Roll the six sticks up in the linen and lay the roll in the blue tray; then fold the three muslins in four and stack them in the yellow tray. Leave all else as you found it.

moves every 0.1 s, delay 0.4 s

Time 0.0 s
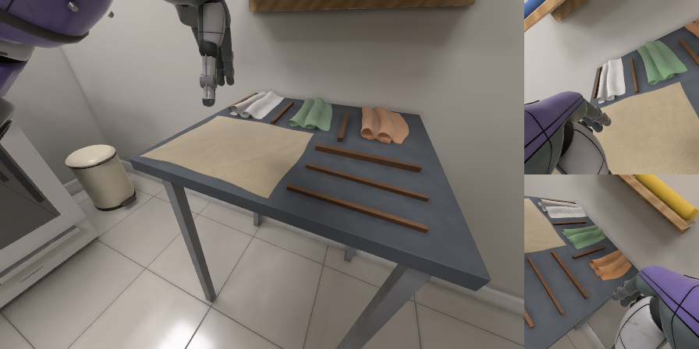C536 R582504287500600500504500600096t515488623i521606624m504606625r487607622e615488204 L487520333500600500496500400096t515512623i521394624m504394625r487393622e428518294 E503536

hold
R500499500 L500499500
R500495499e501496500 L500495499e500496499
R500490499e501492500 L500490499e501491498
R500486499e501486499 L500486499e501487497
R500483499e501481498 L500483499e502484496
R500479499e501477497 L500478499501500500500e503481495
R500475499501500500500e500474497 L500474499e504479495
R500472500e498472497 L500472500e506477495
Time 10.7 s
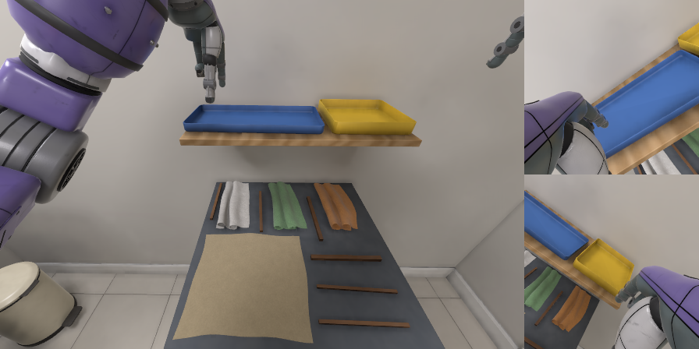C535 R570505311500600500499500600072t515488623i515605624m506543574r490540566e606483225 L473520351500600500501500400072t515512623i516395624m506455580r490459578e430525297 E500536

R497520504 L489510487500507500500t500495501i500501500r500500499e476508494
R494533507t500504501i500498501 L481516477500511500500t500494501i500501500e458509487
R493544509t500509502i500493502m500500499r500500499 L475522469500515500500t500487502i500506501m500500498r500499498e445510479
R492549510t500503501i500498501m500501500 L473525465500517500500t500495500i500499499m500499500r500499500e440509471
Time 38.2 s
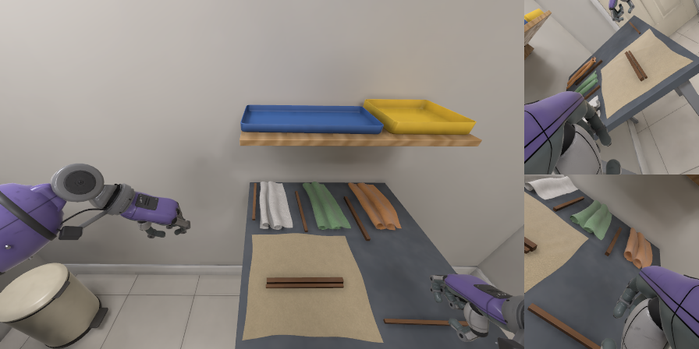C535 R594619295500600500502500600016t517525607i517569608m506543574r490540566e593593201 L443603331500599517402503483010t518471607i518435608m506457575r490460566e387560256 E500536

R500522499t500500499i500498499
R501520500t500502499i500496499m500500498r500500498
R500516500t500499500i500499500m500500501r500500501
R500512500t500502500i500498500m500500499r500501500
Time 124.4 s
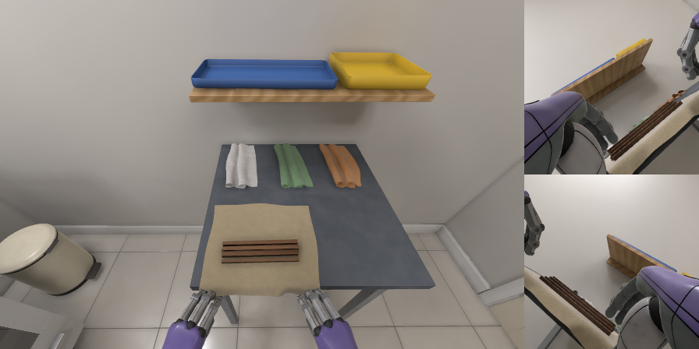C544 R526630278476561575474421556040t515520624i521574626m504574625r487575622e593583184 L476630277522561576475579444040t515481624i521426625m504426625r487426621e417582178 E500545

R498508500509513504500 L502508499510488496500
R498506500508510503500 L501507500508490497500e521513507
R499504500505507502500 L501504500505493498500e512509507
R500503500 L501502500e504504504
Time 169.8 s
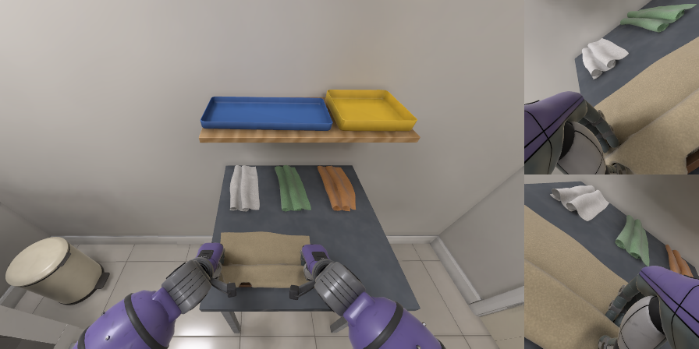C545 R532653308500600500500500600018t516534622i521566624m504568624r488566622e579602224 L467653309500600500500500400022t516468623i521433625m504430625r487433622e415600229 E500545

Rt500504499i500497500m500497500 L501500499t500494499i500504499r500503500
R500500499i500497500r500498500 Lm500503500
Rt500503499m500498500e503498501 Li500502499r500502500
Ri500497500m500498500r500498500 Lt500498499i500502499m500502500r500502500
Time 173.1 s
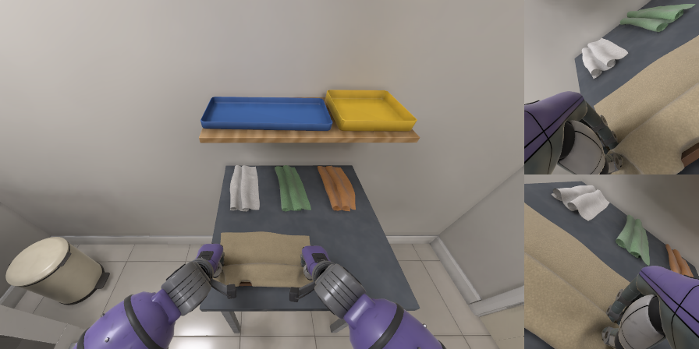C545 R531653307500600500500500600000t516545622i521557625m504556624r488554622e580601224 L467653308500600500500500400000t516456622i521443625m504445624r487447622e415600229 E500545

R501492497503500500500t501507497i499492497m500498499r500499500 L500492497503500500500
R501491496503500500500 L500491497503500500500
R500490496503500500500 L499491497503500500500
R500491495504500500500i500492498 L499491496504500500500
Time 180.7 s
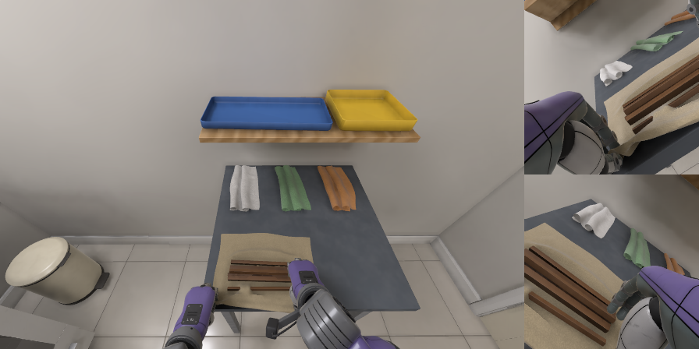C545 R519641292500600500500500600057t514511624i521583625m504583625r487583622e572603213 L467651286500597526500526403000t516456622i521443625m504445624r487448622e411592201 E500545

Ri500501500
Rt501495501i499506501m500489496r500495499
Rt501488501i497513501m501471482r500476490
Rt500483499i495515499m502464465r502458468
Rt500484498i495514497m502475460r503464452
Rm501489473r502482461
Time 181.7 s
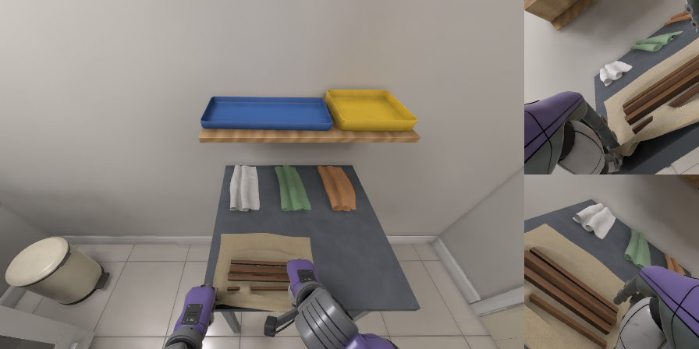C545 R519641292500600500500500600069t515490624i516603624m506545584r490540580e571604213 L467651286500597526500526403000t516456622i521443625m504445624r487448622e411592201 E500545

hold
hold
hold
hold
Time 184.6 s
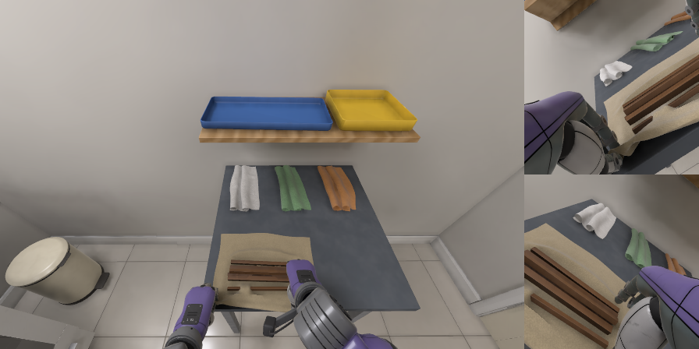C545 R518641292500600500500500600068t515490624i515603625m506544574r490540565e570604213 L467651286500597526500526403000t516456622i521443625m504445624r487448622e411592201 E500545

R496504501t500503499i500501498m500500501r500500501
R496504501t500499499i500503499r500500502
R495503501499499500500t500501500i500499500m500500498r500500499
R495503501t500502500i500501499m500500501r499500500
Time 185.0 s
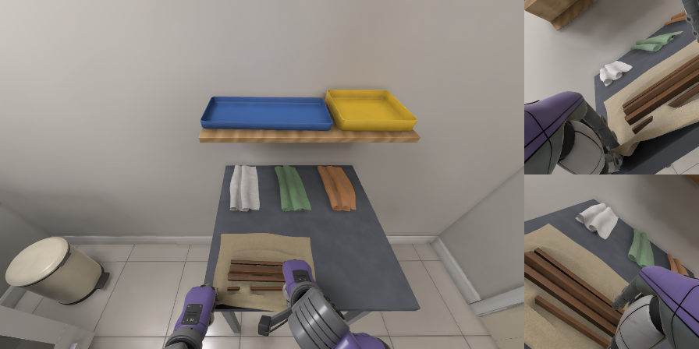C545 R516643293500600500500500600056t515498626i515593627m506544572r490540565e568604214 L467651286500597526500526403000t516456622i521443625m504445624r487448622e411592201 E500545

R495503502500500500500t500505499i500494498m500500501r500500501
R496504502t500507495i500493494m500500501r500500501
R496504501t500510488i500490487
R495504501t501508494i500496499
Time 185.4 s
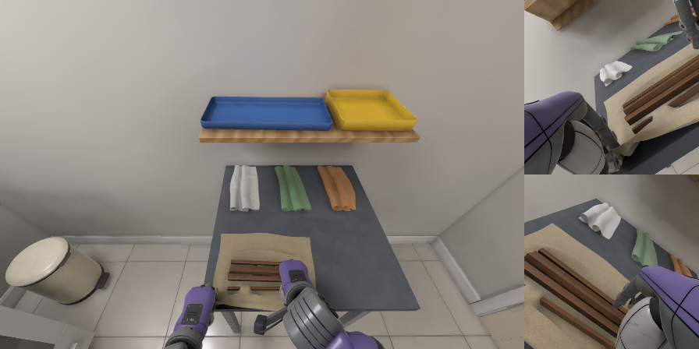C545 R514644293500600500499500600055t515499625i515595627m506544573r490540565e567605214 L467651286500597526500526403000t516456622i521443625m504445624r487448622e411592201 E500545

R495503501t500504501i500495498m500500497r500500497
R495503501t500500499i500497493m500500499r500500499
R496504501t500502491i501495488m500500501r500500501
R496504501t500505488i500499492
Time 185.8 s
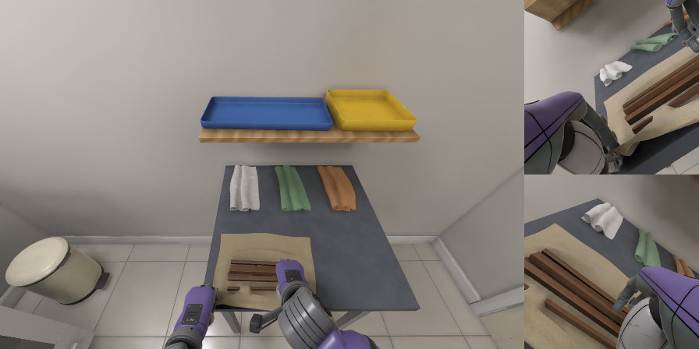C545 R513646294500600500500500600038t516510617i515583617m506544574r490540566e565605215 L467651286500597526500526403000t516456622i521443625m504445624r487448622e411592201 E500545

R496505501i500497496m500500501r500500501
R496505501t500503496i500496498
R497506501t501504499
R498506501t501505499i501495500
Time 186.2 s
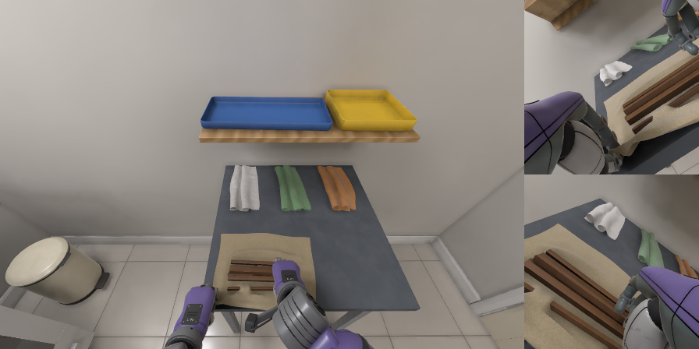C545 R511647294500600500500500600033t516513612i516578610m506543574r490540566e563606215 L467651286500597526500526403000t516456622i521443625m504445624r487448622e411592201 E500545

R498506500t501505500i501495501
R497506500t500503500i500495501
R497506501t500505500i500495500
R497506501t501507500i501495500
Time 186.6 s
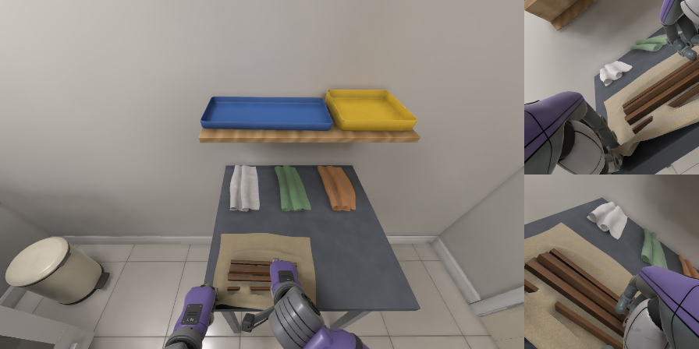C545 R509649295500600500500500600026t516518607i516575607m506544574r490540566e562606216 L467651286500597526500526403000t516456622i521443625m504445624r487448622e411592201 E500545

R498506501t500500499i501497499m500500499r500500499
R498505500t500498500i500498500m499500500r500500499
R499503500t500501500i500497500m500500501r501500500
Ri500498500m500500501r500500501
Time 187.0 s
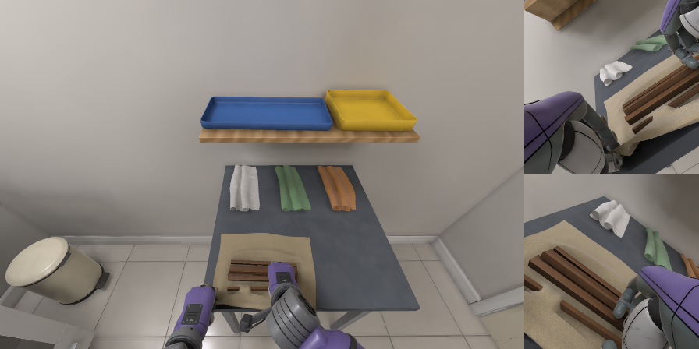C545 R508652295500600500500500600018t517523606i517569608m506544574r490540566e561606216 L467651286500597526500526403000t516456622i521443625m504445624r487448622e411592201 E500545

Rt500504500
Rt500501500i500498500m500500499
Rt500503499i500496499m500500497r500500498
Rt500501500i500499500m500501500r500500499
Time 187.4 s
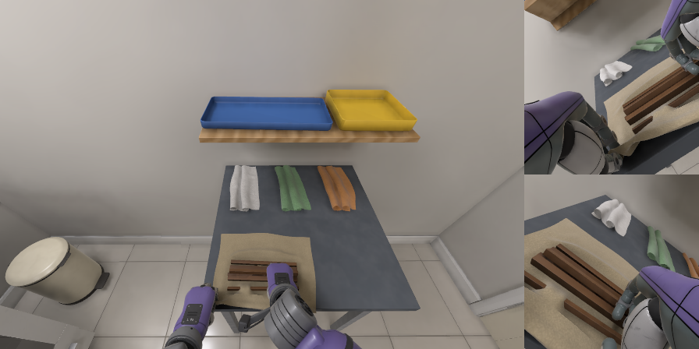C545 R507654295500600500500500600013t517526606i518565608m506543574r490540566e560607216 L467651286500597526500526403000t516456622i521443625m504445624r487448622e411592201 E500545

Rt500502499i500498499m500501500
Rt501501500i500501500m500500502r500500501
R500501500
R500502501t500501501
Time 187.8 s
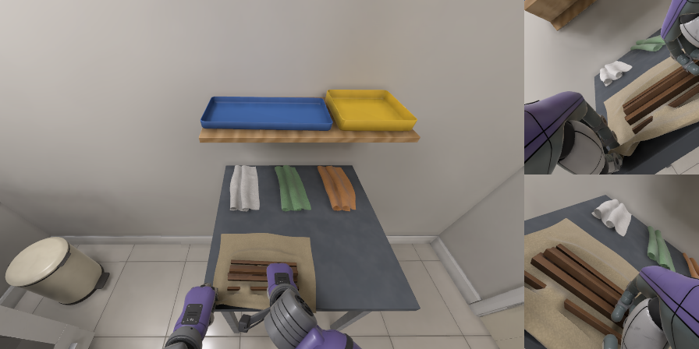C545 R507654295500600500500500600008t517529606i518562607m506543573r490540565e560607216 L467651286500597526500526403000t516456622i521443625m504445624r487448622e411592201 E500545

R500503501t500501500i500498500m500500499r500500499
R500503500t500501500i500499500m500501500r500500501
R500503500m500501500r500500501
R500503500m500500501
R500503500
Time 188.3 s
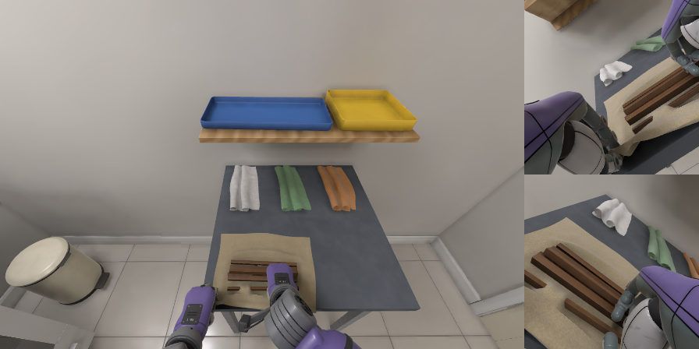C545 R507654295500600500500500600007t518531606i518563607m506543574r490540566e560607216 L467651286500597526500526403000t516456622i521443625m504445624r487448622e411592201 E500545

R500504500r500500499
R500505500i500501501
R500506499
R500506499i499502503
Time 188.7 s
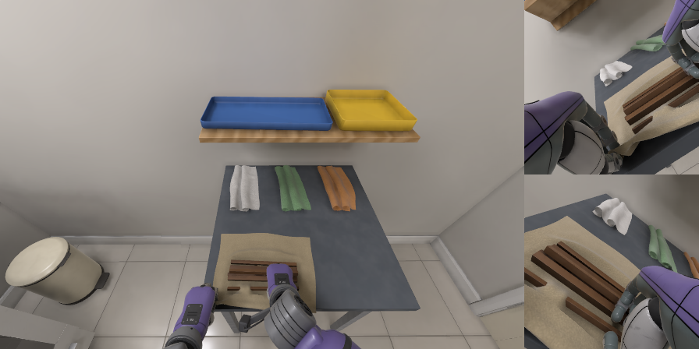C545 R507655296500600500500500600006t518532606i518561607m506544574r490540567e560607216 L467651286500597526500526403000t516456622i521443625m504445624r487448622e411592201 E500545

R500507498i499502503
R501507498i499502503
Ri499504504
hold
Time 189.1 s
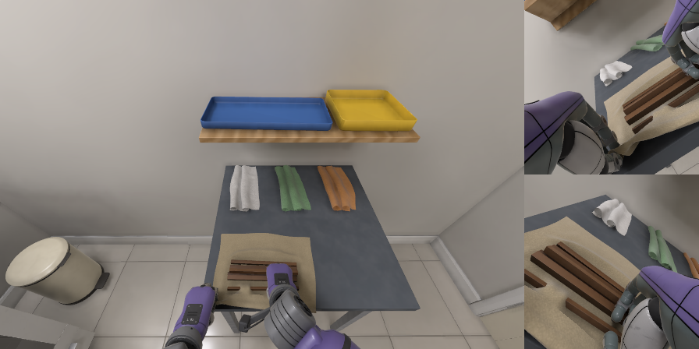C545 R507656296500600501500499600006t518532606i518561606m506544575r490540566e560607216 L467651286500597526500526403000t516456622i521443625m504445624r487448622e411592201 E500545

Ri499505504
hold
Ri499504503
Rt500503500i500497501
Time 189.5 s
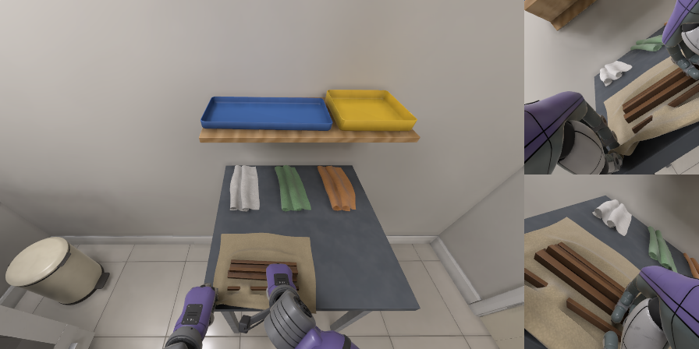C545 R507656296499600502500498600005t518532606i518560606m506543575r490540566e560607216 L467651286500597526500526403000t516456622i521443625m504445624r487448622e411592201 E500545

Rt500505500i501495499
Ri501494499
Ri501495500
Ri500497502
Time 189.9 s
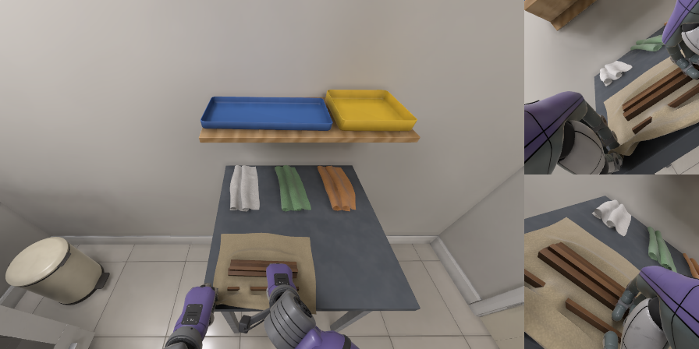C545 R507656296499600502500498600007t518532606i517565609m506544575r490540566e560607216 L467651286500597526500526403000t516456622i521443625m504445624r487448622e411592201 E500545

Ri500498502
Rt500501500i500498502
Rt500503500i500498502
Rt500504500
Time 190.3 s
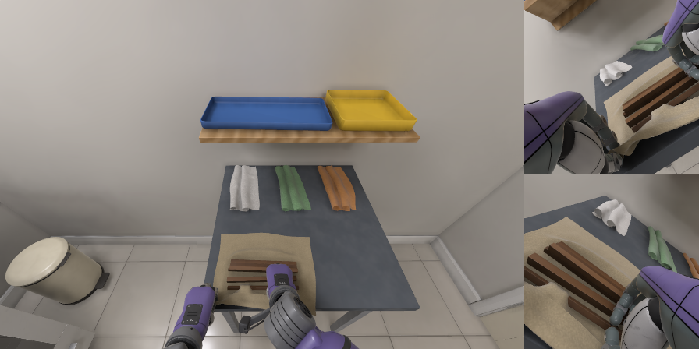C545 R507656296499600502500498600000t518537606i519554606m506543575r490540566e560607216 L467651286500597526500526403000t516456622i521443625m504445624r487448622e411592201 E500545

Rt500505500
hold
Rt500502498i500500501m500500499
Rt500505497i500498500m500500497r500500497
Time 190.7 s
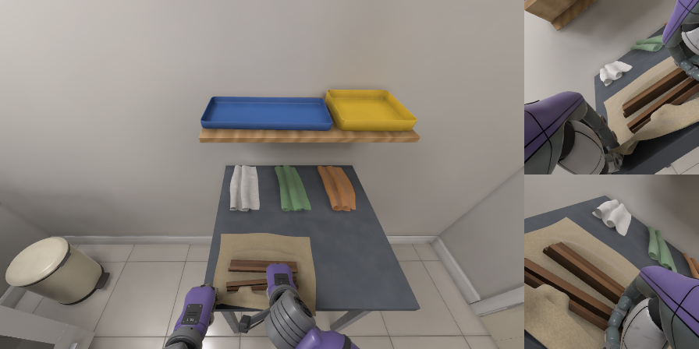C545 R507656296499600502500498600000t518538607i520549605m506543575r490540566e560607216 L467651286500597526500526403000t516456622i521443625m504445624r487448622e411592201 E500545

hold
Rm500500497r500500497
Rm500500497r500500497
Rt501505497m500500497
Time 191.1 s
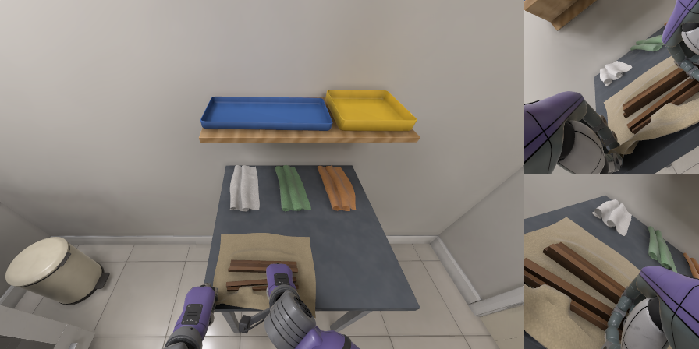C545 R507656296499600501500499600000t517538607i520549606m506543574r490540566e560607216 L467651286500597526500526403000t516456622i521443625m504445624r487448622e411592201 E500545

Rm500500497r500500497
Rm500500497r500501497
Rm500500497
Rm500500497r500501499
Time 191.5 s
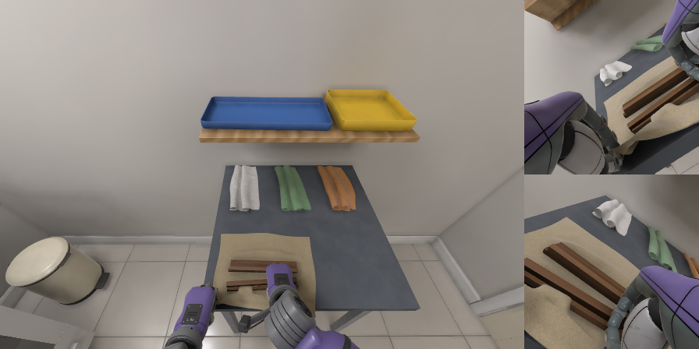C545 R507656296499600501500499600000t517538607i520549606m506544570r490540561e560607216 L467651286500597526500526403000t516456622i521443625m504445624r487448622e411592201 E500545

Rm500501498r500501499
hold
R501505498
R501503498
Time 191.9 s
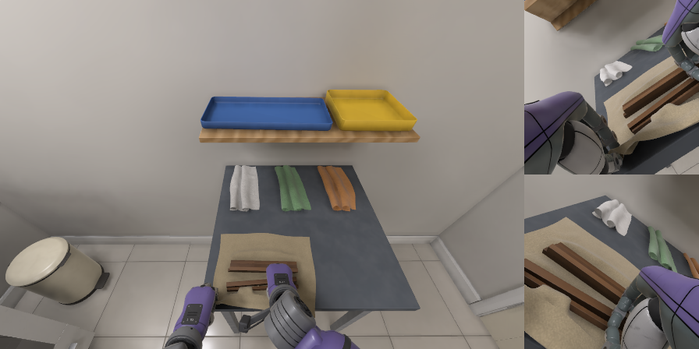C545 R507656296499600501500499600000t518538606i520549606m507544566r490541558e560607216 L467651286500597526500526403000t516456622i521443625m504445624r487448622e411592201 E500545

R501499499e503499504
R501495500e503499504
R501494501t500504499i500500499m500500502r500500502
R500494500t500502499i500502500m500498504r500499505
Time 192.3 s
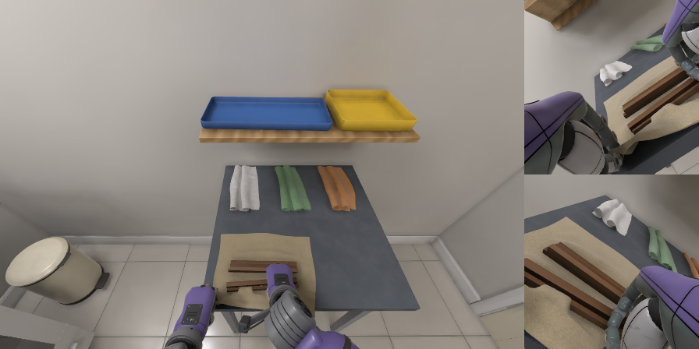C545 R507656296499600501500499600000t518538606i520549606m507545565r490542557e560607216 L467651286500597526500526403000t516456622i521443625m504445624r487448622e411592201 E500545

R500495500t500496500i499508501m500499508r500498507
R500497500t500499500i499505501r500499507
R500498500t500494500i499508501m500500505
R501498500t500498500i499503500
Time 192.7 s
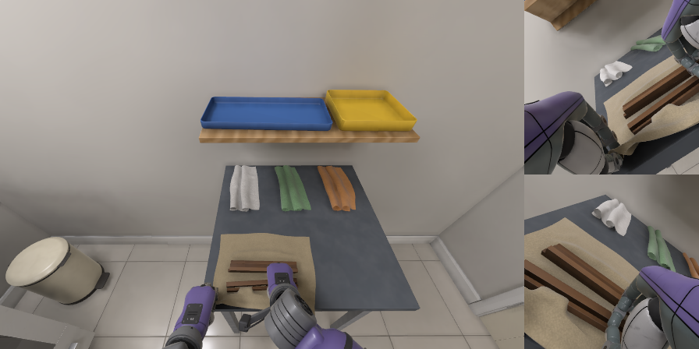C545 R507654296500600500500500600000t517539606i519551607m507545566r490542558e561607217 L467651286500597526500526403000t516456622i521443625m504445624r487448622e411592201 E500545

Rt500493500i499507500
R501499500t500497500i500502500
R500498500t500493500i499507500
Rt500498500i500502500
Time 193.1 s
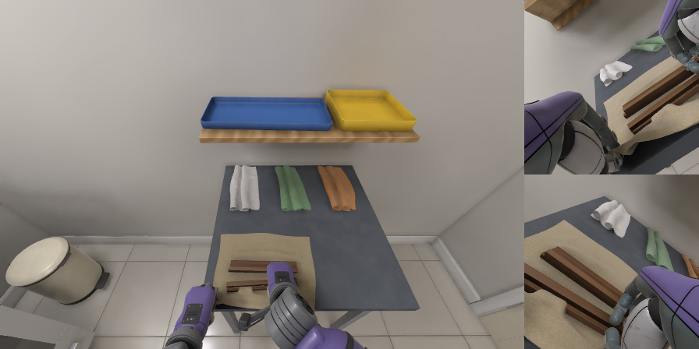C545 R507653296500600500500500600000t517537606i518557608m507543573r490541566e561607217 L467651286500597526500526403000t516456622i521443625m504445624r487448622e411592201 E500545

R500499500t500494500i499506500
R501499500
hold
hold
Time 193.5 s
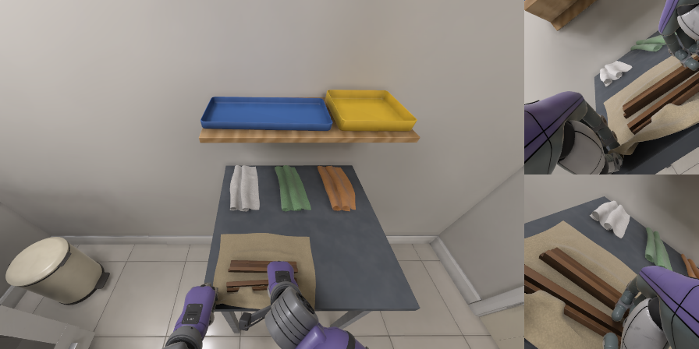C545 R508652296500600500500500600008t517531606i518563608m507543574r490541566e561607217 L467651286500597526500526403000t516456622i521443625m504445624r487448622e411592201 E500545

hold
R498501499499500500500
R496501498498500500500t500502500i500498500
R494501498497500500500i501497499m500500499r500500499
R493501497497500500500i500498500m499500500
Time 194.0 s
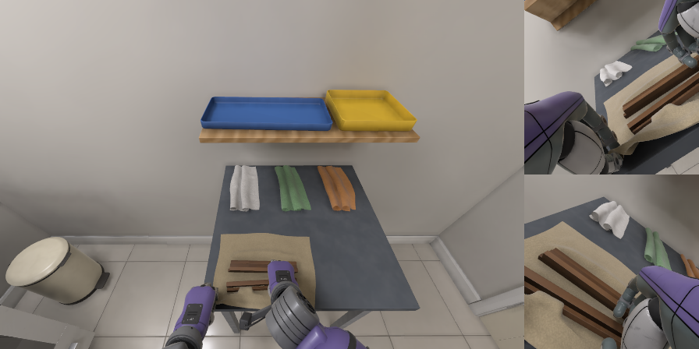C545 R508651296500600500500500600016t517525606i517569608m507543574r490541566e561607217 L467651286500597526500526403000t516456622i521443625m504445624r487448622e411592201 E500545

R493501497496500500500i500499500e497502506
R493502497496500500500t500502499i500498499m500500498r500500498e499502510
R494502498496500500500t500503500i500498500m500501500r500499501e500501511
R493502497496500500500t500501500i500498500r500499500e500501510
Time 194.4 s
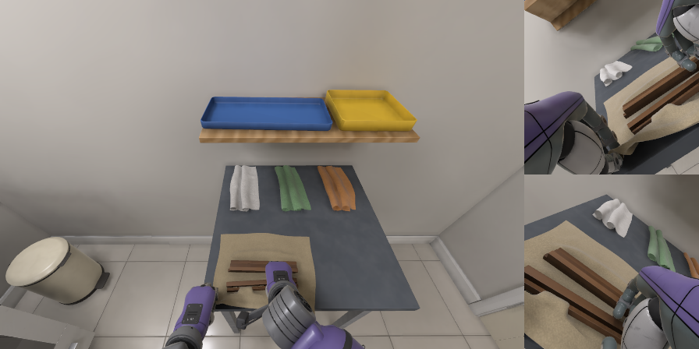C545 R507652295500600498500502600014t517526606i517568608m507543574r490541566e560607218 L467651286500597526500526403000t516456622i521443625m504445624r487448622e411592201 E500545

R492501497496500500500i500499501m500500502r500500501e499501510
R493502497496500500500i500499500m500500501e499501509
R494501498t500503499i500497499m500500498r500501499e498501507
R496503498498500500500t500503500i500497500m500501500r500500501
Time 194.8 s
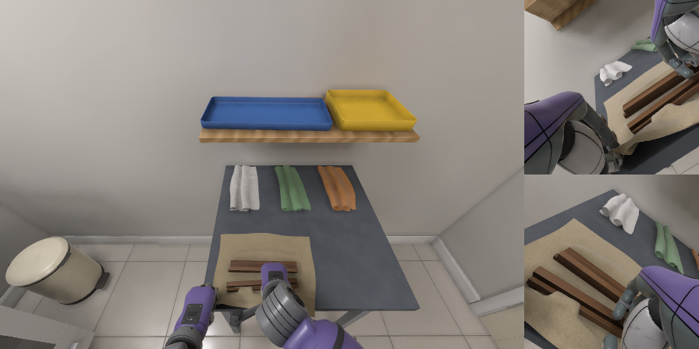C545 R503652294500600491500509600011t517529606i517565607m506543573r490540565e559607221 L467651286500597526500526403000t516456622i521443625m504445624r487448622e411592201 E500545

R498503499t500502500i500498499m500500501r500499500
R499503500499500500500t500500501i500499501r500500501
R500503501i500499500
R500503500t501502499i501496499m500500497r500501498
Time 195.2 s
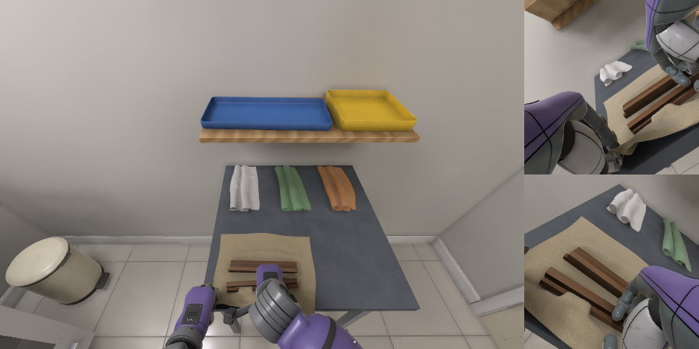C545 R501653292500599487500513599009t517530606i518564607m506543573r490541565e558608224 L467651286500597526500526403000t516456622i521443625m504445624r487448622e411592201 E500545

R500502500t500501500i500499500m500501500r500499500
R500502500i500501500m500500501r500499500
Rr500500501
hold
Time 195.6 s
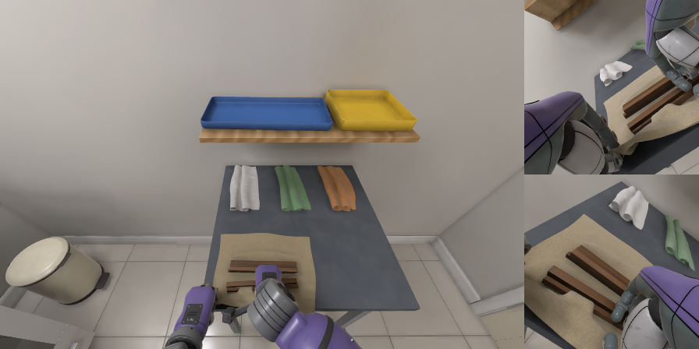C545 R500654292500599486500514599007t517531606i518562608m506543574r490540566e557608225 L467651286500597526500526403000t516456622i521443625m504445624r487448622e411592201 E500545

Ri499502501
hold
hold
hold
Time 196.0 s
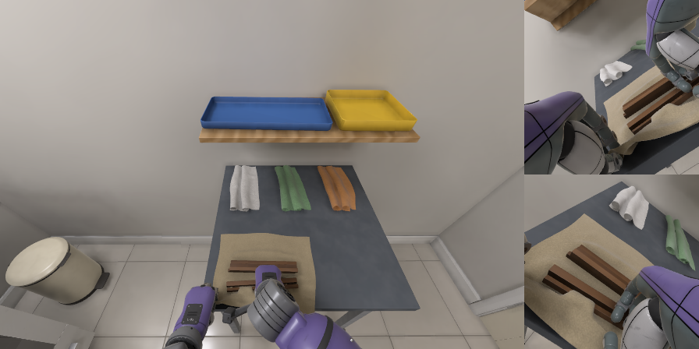C545 R500655292500599486500514599006t518532606i518561607m506543574r490540566e557608225 L467651286500597526500526403000t516456622i521443625m504445624r487448622e411592201 E500545

R501501501e503499504
R501501502e506499508
R501501504e506499510
R500501505i500501501e505500510
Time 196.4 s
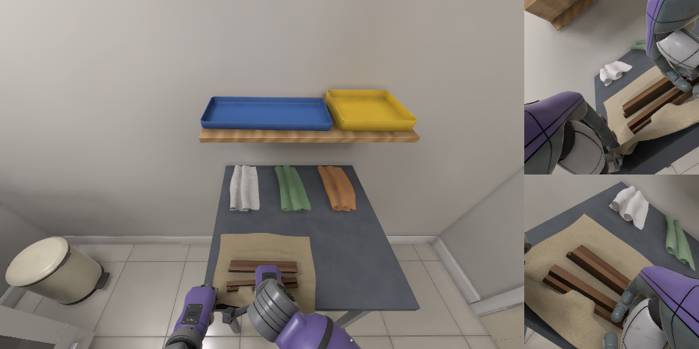C545 R500655292500599486500514599006t518532606i518562607m506543574r490540566e557608225 L467651286500597526500526403000t516456622i521443625m504445624r487448622e411592201 E500545

R500501506
R500501506
R500501506
R500501506
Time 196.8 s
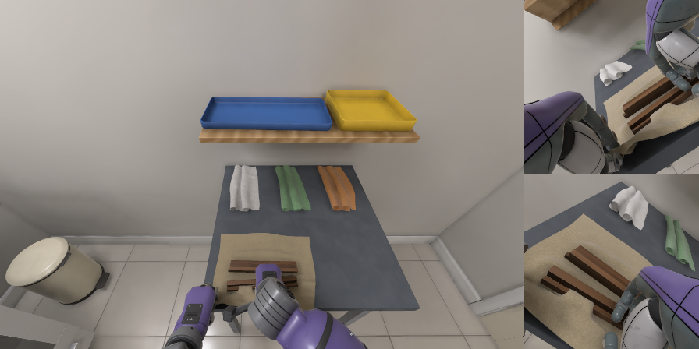C545 R500655293500599486500514599006t518532606i518562607m506543574r490540566e559608227 L467651286500597526500526403000t516456622i521443625m504445624r487448622e411592201 E500545

R500501506i499502501
R500501506
R500501505
R500501504i499502502
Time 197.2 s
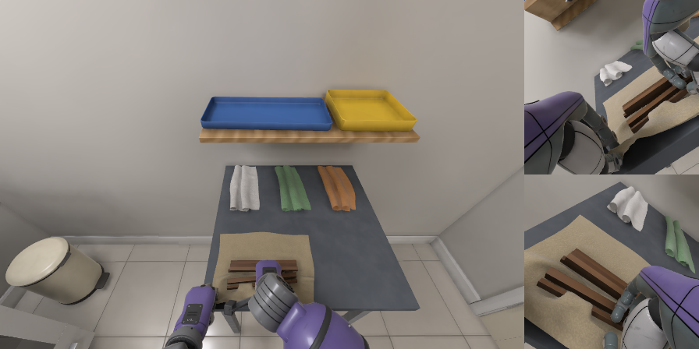C545 R500655296500599486500514599006t518532606i518561608m506543574r490540566e559608230 L467651286500597526500526403000t516456622i521443625m504445624r487448622e411592201 E500545

hold
hold
Ri499503501
hold
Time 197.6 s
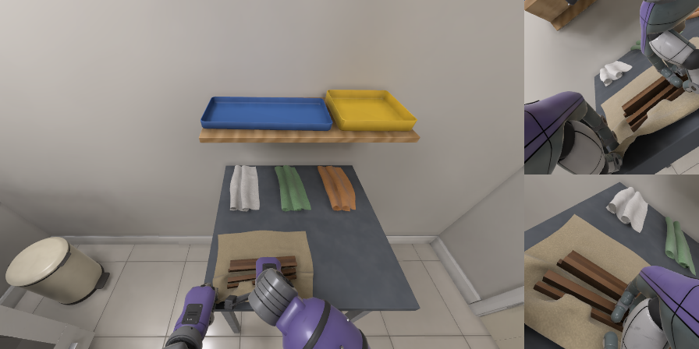C545 R500655298500599486500514599006t518532606i518562608m506543574r490540566e559608231 L467651286500597526500526403000t516456622i521443625m504445624r487448622e411592201 E500545

hold
hold
hold
R500500501
R500498501
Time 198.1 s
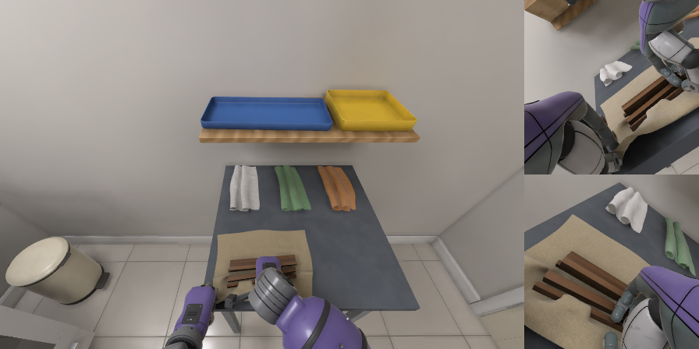C545 R500655298500599486500514599006t518532606i518562608m506543574r490540566e559608232 L467651286500597526500526403000t516456622i521443625m504445624r487448622e411592201 E500545

R500496500
R500494500t500499500
R502493499i500499499
R506492498501500500500t500497500i500501499
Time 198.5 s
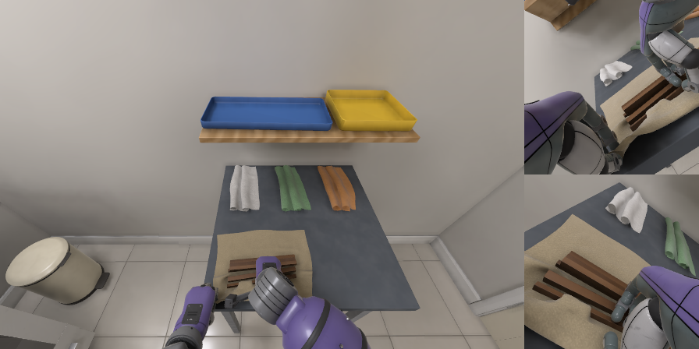C545 R500655298500599486500514599006t518532606i518563608m506543574r490540566e559608232 L467651286500597526500526403000t516456622i521443625m504445624r487448622e411592201 E500545

R514493496503500500500
R520494495504500500500t500498500
R524495494504500500500t500497500i500503500
R524495494504500500500
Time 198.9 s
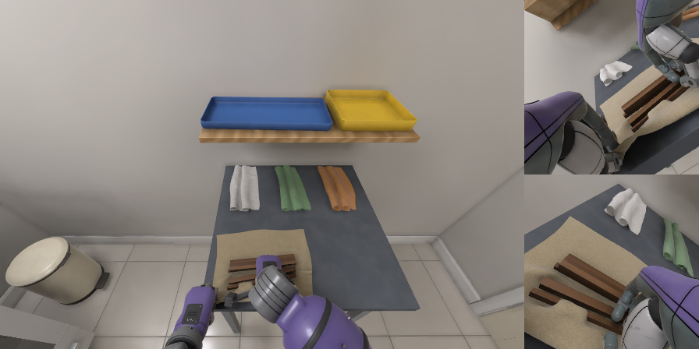C545 R500653298500599486500514599007t518531606i517564609m506543574r490540566e559608232 L467651286500597526500526403000t516456622i521443625m504445624r487448622e411592201 E500545

R525497494504500500500t499496500i499504499e528491489
R525499494504500500500i499502499
R524501494503500500500t499495500i499504500
R524502494502500500500t500497500
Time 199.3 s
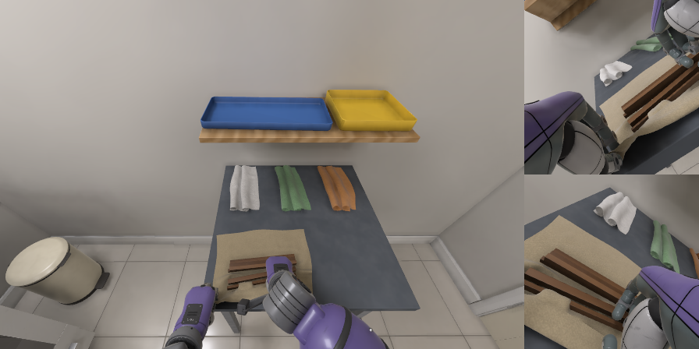C545 R507650297500600490500510600011t518529606i517565608m506543574r490540566e566606227 L467651286500597526500526403000t516456622i521443625m504445624r487448622e411592201 E500545

R525503494502500500500t500496500i500504500
R524503494502500500500
R519502495502500500500t500497500i500503500
R515502496
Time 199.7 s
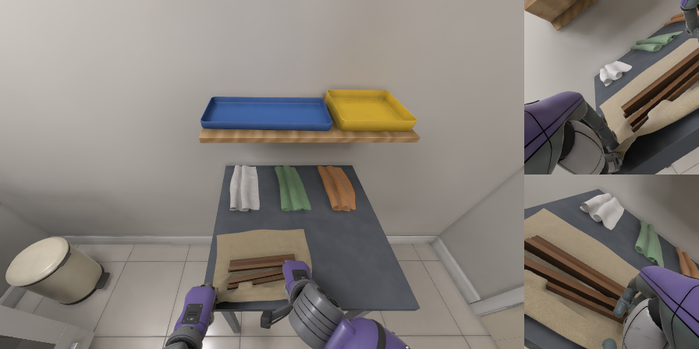C545 R518649294500600496500504600018t517524606i517570607m506543574r490540566e577603222 L467651286500597526500526403000t516456622i521443625m504445624r487448622e411592201 E500545

R508501498
Rt499499500
hold
hold
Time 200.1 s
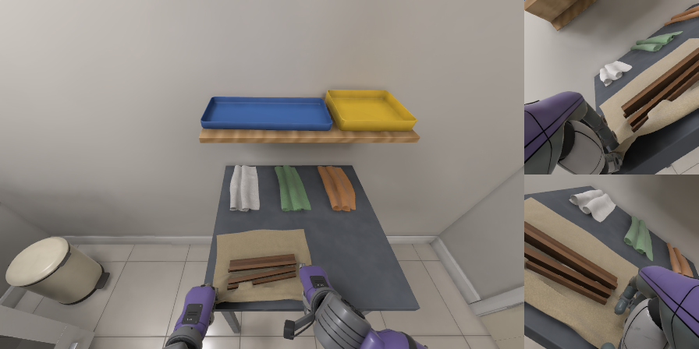C545 R527650292500600499500501600023t517520606i517574608m506543574r490540566e586598218 L467651286500597526500526403000t516456622i521443625m504445624r487448622e411592201 E500545

R500503502
R500506504t500499500i499502500
R499510505
R499512506i500501500
R499511505
